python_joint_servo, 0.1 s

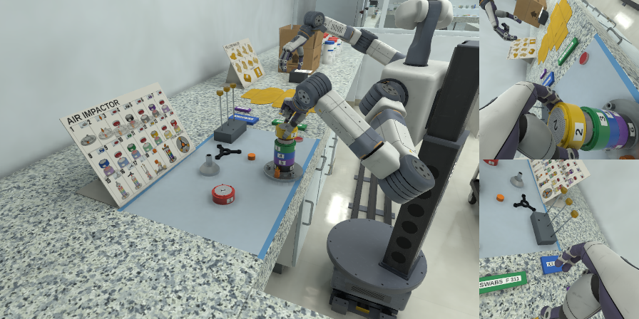R joints 108 20 -79 84 104 -72 2, 540 51 262, 0 -1 -100, 41 91 -1, 63, tips 15 8 124, 24 86 125, 6 86 125, -10 40 66, -22 39 59. L joints 116 131 -79 128 122 -83 -64, 264 459 170, 41 13 -90, -49 86 -10, 67, tips 15 -6 125, 23 -88 126, 6 -88 125, -10 -43 56, -22 -42 51. Torso joints 548. Base. Camera -247 1220 567, 60 -63 -49, -72 -69 0
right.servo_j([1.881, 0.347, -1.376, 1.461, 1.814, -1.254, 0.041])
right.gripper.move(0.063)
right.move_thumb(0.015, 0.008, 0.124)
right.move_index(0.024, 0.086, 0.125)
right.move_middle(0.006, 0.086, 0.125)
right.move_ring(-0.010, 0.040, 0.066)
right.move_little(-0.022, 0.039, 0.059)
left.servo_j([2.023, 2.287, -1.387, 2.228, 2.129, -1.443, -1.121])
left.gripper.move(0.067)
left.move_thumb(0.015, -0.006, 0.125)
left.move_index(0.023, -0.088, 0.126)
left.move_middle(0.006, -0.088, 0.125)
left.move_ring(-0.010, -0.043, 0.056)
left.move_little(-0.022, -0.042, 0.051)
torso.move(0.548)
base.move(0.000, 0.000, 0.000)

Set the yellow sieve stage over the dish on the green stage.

left.servo_j([2.022, 2.309, -1.429, 2.243, 2.110, -1.415, -1.144])
left.gripper.move(0.052)
left.move_thumb(0.015, -0.023, 0.124)
left.move_index(0.023, -0.082, 0.126)
left.move_middle(0.006, -0.077, 0.124)
left.move_ring(-0.010, -0.044, 0.055)
left.move_little(-0.022, -0.042, 0.050)
